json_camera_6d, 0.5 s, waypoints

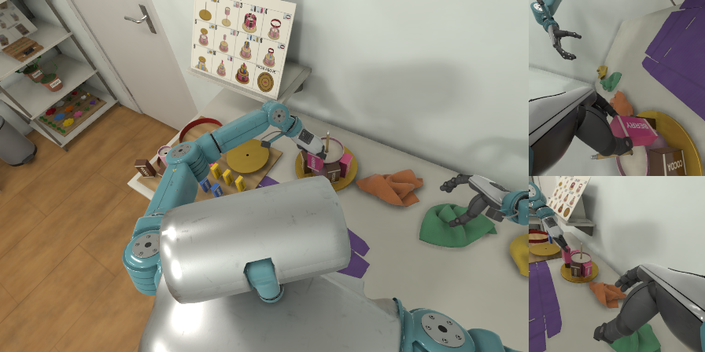R 452 70 730, -31 47 83, 15 -83 53, 81, tips 15 -2 124, 21 95 126, 4 95 125. L 167 -73 996, 30 25 92, -82 -42 39, 27, tips 14 -18 124, 14 -74 125, 6 -45 62. Base. Camera 990, -12 -55 -83
{"right": {"position": [0.452, 0.070, 0.730], "rotation": [-0.939, -0.287, -0.188, 0.148, -0.834, 0.531], "gripper": 0.081, "thumb": [0.015, -0.002, 0.124], "index": [0.021, 0.095, 0.126], "middle": [0.004, 0.095, 0.125]}, "left": {"position": [0.167, -0.073, 0.996], "rotation": [-0.484, 0.872, -0.080, -0.821, -0.420, 0.388], "gripper": 0.027, "thumb": [0.014, -0.018, 0.124], "index": [0.014, -0.074, 0.125], "middle": [0.006, -0.045, 0.062]}, "base": [0.000, 0.000, 0.000]}

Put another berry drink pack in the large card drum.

{"right": {"position": [0.452, 0.069, 0.730], "rotation": [-0.939, -0.287, -0.188, 0.148, -0.834, 0.531], "gripper": 0.082, "thumb": [0.015, -0.002, 0.124], "index": [0.021, 0.095, 0.126], "middle": [0.004, 0.095, 0.125]}, "left": {"position": [0.178, -0.031, 1.063], "rotation": [-0.474, 0.878, -0.062, -0.826, -0.419, 0.376], "gripper": 0.011, "thumb": [0.015, -0.038, 0.120], "index": [0.017, -0.054, 0.120], "middle": [0.006, -0.045, 0.062]}, "base": [0.000, 0.000, 0.000]}
